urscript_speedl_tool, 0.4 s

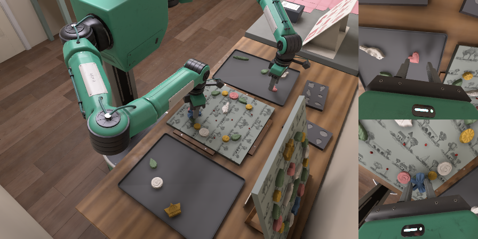R 58 748 652, 0 100 -1, 28 -1 -96, 32. L 431 764 833, 0 100 0, -63 0 -78, 47. Base. Camera 810, 0 77 63, 100 0 0

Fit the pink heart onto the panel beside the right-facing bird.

speedl(in_tool([0.091, -0.175, 0.030, 0.01, 0.00, -1.27]), a=5) # right
rq_move(255) # right
speedl(in_tool([0.004, -0.027, 0.002, -0.01, -0.01, -0.15]), a=5) # left
rq_move(147) # left
set_base([0.000, 0.000, 0.000])
